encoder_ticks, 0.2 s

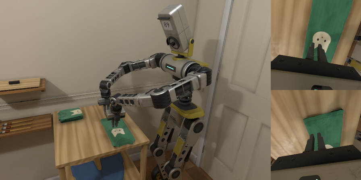R joints 69 38 -85 84 77 -77 135, 488 -182 861, 0 8 -100, -100 -2 0, 12. L joints 78 15 -101 75 90 -60 -29, 480 -13 861, 0 -27 -96, -100 -2 0, 12. Torso joints 458. Base. Camera 748 950 1488, -36 -86 -36, -93 38 2
2828,2485,1085,3007,2929,1172,3580,12,2934,2214,899,2902,3069,1367,1718,12,458,0,0,2048

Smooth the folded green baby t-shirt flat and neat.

2816,2461,1096,2951,2942,1194,3542,9,2910,2162,918,2810,3082,1377,1671,9,458,0,0,2048
